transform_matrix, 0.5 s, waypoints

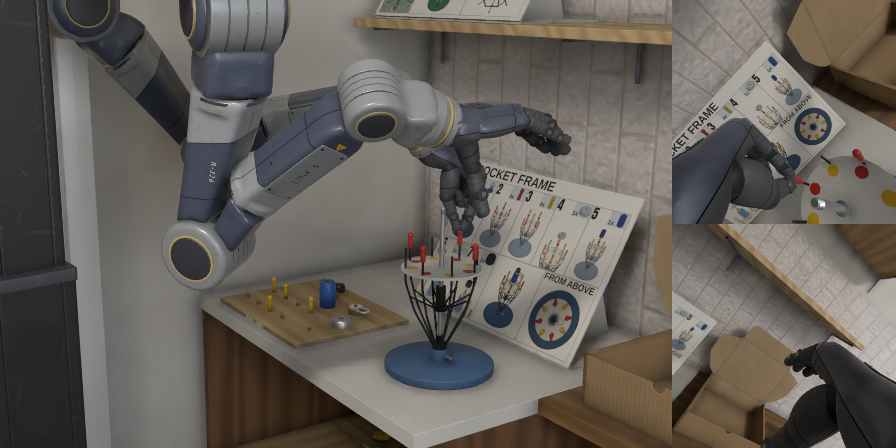R 380 -360 377, 57 -9 -82, 81 -14 58, 96, tips 15 -12 123, 21 106 124, 4 106 125, -13 107 122, -28 104 102. L 590 -70 230, 0 0 -100, -94 34 0, 0, tips 15 -40 124, 17 -50 125, 7 -44 70, -10 -40 62, -21 -39 57. Base. Camera -487 -1110 597, 60 76 -24, 78 -62 0
right matrix: 0.165 0.807 0.568 0.380 0.986 -0.135 -0.095 -0.360 0.000 0.576 -0.818 0.377; gripper: 0.096; thumb: 0.015 -0.012 0.123; index: 0.021 0.106 0.124; middle: 0.004 0.106 0.125; ring: -0.013 0.107 0.122; little: -0.028 0.104 0.102
left matrix: -0.338 -0.941 0.003 0.590 -0.941 0.338 -0.005 -0.070 0.003 -0.005 -1.000 0.230; gripper: 0.000; thumb: 0.015 -0.040 0.124; index: 0.017 -0.050 0.125; middle: 0.007 -0.044 0.070; ring: -0.010 -0.040 0.062; little: -0.021 -0.039 0.057
base: 0.000 0.000 0.000

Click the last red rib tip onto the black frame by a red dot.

left matrix: -0.337 -0.941 -0.002 0.589 -0.941 0.337 -0.001 -0.069 0.002 0.001 -1.000 0.221; thumb: 0.016 -0.047 0.122; index: 0.018 -0.044 0.123; ring: -0.010 -0.041 0.062; little: -0.021 -0.040 0.057
